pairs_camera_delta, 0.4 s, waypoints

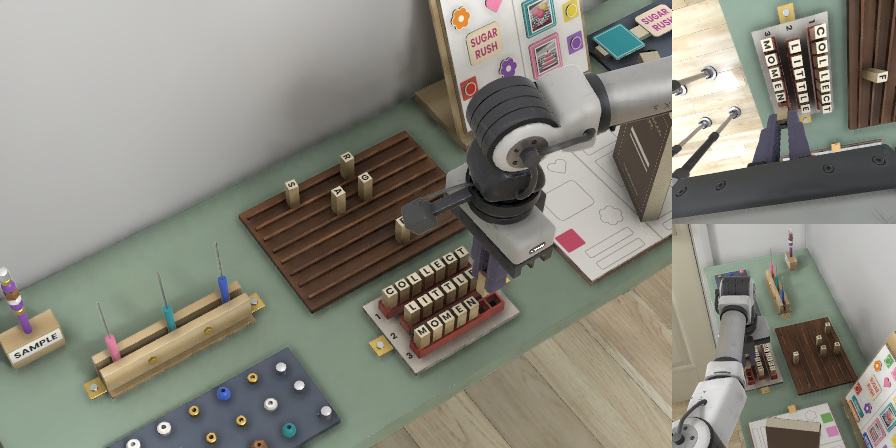R 156 50 1142, 2 61 79, -55 -66 52, 11. Camera 1769, -2 -61 -79

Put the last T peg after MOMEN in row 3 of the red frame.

position x=+0 y=+11 z=+15 rotation rx=+0.1 ry=+0.4 rz=-0.3 grip=-4
